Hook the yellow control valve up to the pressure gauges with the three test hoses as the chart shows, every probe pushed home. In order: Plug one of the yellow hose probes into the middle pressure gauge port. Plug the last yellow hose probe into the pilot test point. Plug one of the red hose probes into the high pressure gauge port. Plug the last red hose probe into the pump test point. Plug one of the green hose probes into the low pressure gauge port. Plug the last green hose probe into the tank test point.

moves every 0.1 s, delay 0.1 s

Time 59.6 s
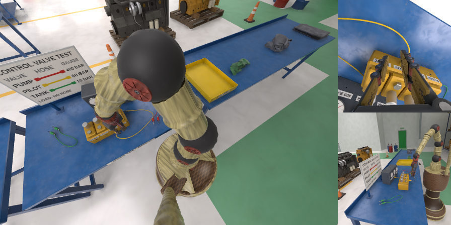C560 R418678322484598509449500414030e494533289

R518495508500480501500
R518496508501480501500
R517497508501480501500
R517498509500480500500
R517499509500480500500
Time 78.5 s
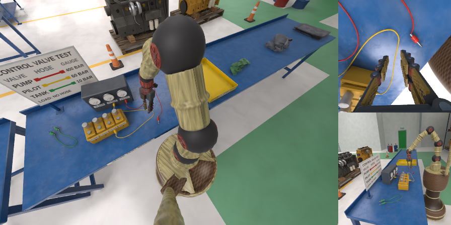C560 R463677360489598482585500448031e505536306

R519501490500476500500
R519501490501476500500
R519501490501476500500
R518501490501476500500
R518503490500476499500
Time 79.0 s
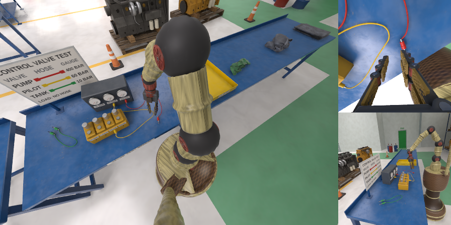C560 R473679354498598481600500492031e508535304

R517506491500478499500
R514509493500482500500
R509511495500489500500
R505510497500495500500
R502507498
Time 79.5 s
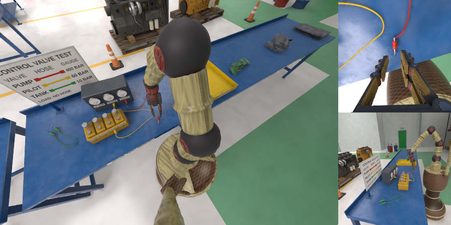C560 R478684351504598481598500519031e507536305

R501504499
hold
hold
hold
R501502501
R500507503
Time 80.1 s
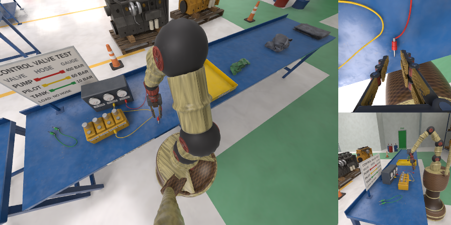C560 R478685351504598481598500519031e506537306

R500515505500502500500
R500520506
R501523504500502500500
R501522503
R501519501
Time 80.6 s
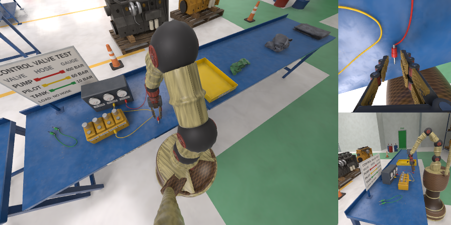C560 R478694353504598480599500517031e503541313

R501514500
R500509499
R500505499501502500500
R500502501501508500500
R501501502500515500500
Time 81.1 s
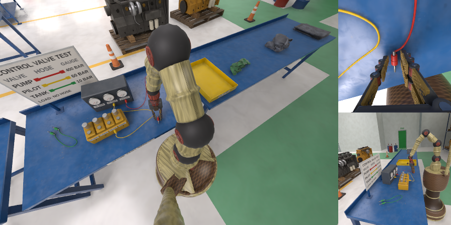C560 R478701354504598481599500516031e501544318

R501501503500519500500
R501501503500520500500
R501501503500520500500
R501502503500519500500
R501502501500512500500
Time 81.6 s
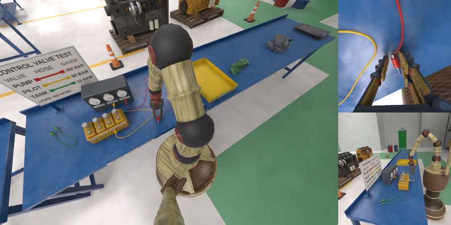C560 R478702356497598481598499481030e503545320

R501501500500505501469
hold
hold
R500501499500499500500
hold
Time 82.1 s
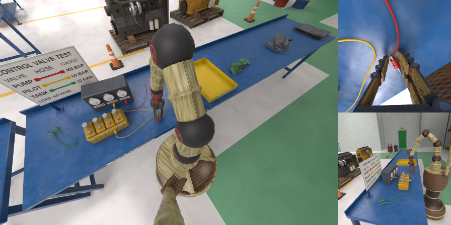C560 R478702356495598481597500474029e503544320

hold
hold
hold
hold
hold
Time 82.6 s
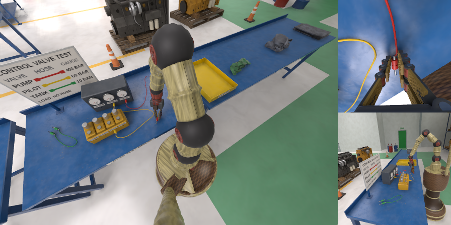C560 R478702356496598481597499474016e503544320

hold
R500498499
R500494499
R501486499
R501478498
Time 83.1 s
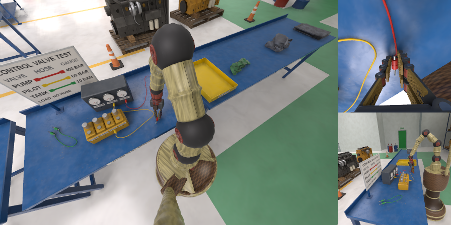C560 R478701356496598481597499475015e504543318

R501474498
R501474498
R500479499
R501487499
R501494499
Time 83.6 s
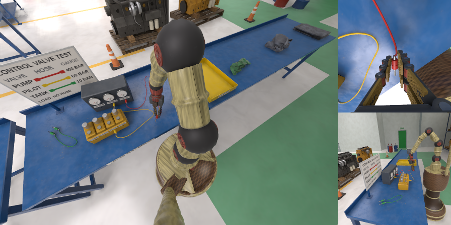C560 R478690356495598481597500475015e507539311

hold
R500498499
hold
hold
hold
R500495499500501500500
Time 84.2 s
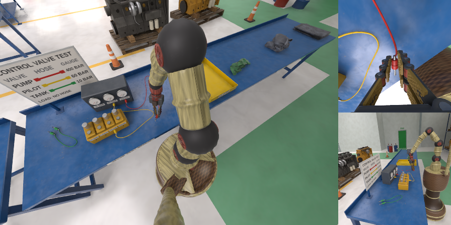C560 R478689356496598481597499475015e507538310

R498491497500503500500
R491488492500507500500
R484487486500512500500
R478489481500516500500
R475492479500519501500
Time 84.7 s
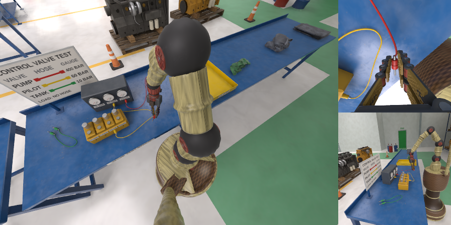C560 R474684352494598482593499463015e508537305

R474495478500520501500
R474496478500520501500
R474497478499520501500
R474498478499520501500
R474499479499520501500
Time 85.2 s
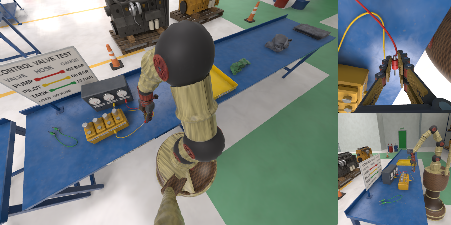C560 R460683341488598485574499433015e507535297

R474499478500520501500
R474499478500520501500
R474499478500520501500
R474499478499520501500
R474498479499520501500
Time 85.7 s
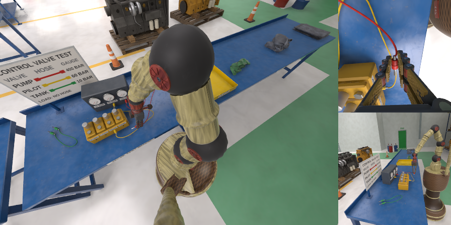C560 R446683330484598491546500411015e506534292

R474498479499520500500
R474499479500520500500
R474499479500520501500
R474498478500520501500
R474498478499520501500
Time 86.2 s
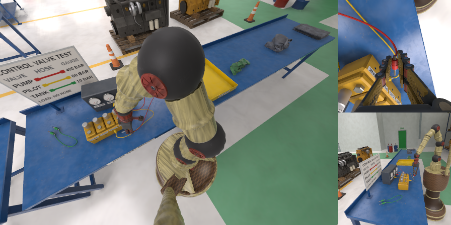C560 R432683319482598498512500401015e502533289

R474498479499520501500
R474498479499520501500
R473497479500520501500
R473498478500520501500
R474499478500520500500
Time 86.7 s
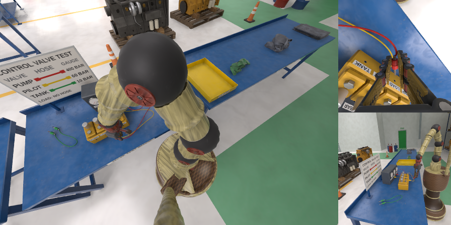C560 R416683307482598505473500404015e493534286

R474499479499520500500
R473500480499520501500
R473502480500520501500
R474503479500520501500
R473504479500520501500
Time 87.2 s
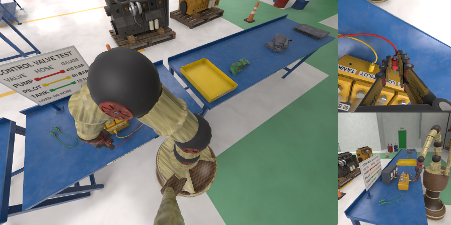C560 R403684298484598511444500417015e484537283

R474506479499520501500
R474509481499520500500
R475510485500518500500
R477510493500514501500
R482509501500509501500
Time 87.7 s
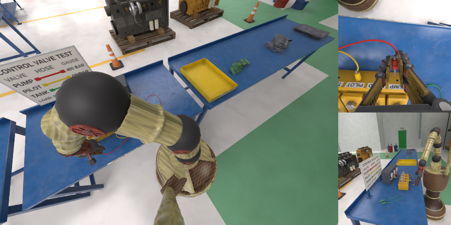C560 R388689289489598516418501442015e468545278

R488506507500504501500
R493502510
R497499508500500501500
R498497506
hold
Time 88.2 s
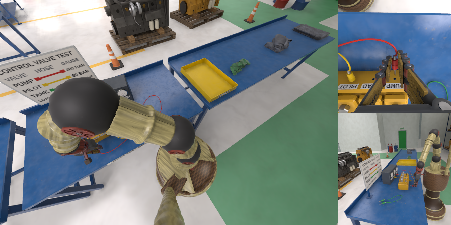C560 R384691292489598516416500445015e464547279

hold
hold
hold
R499500504500501500500
R497501508500502500500
R497501509
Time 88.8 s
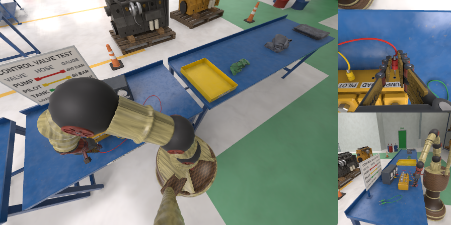C560 R382692294490598516416500446015e462548280

R498500507
R499500505
R498500505
R497499506
R496498509
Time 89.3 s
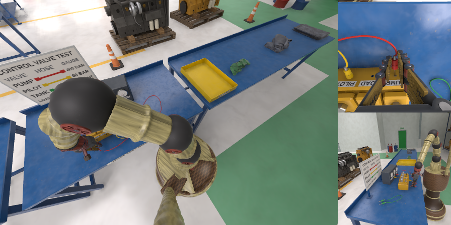C560 R381693297490598516415500447015e461549281

R494499512
R495499511
R494499512
R494499513
R493499514
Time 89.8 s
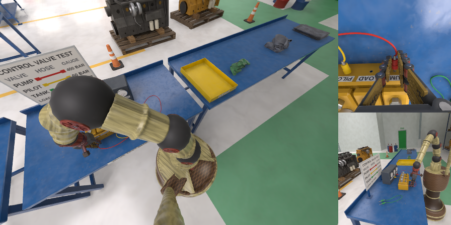C560 R378692301490598515416500446015e459550284

R492499515
R493500513
R495500510
hold
hold
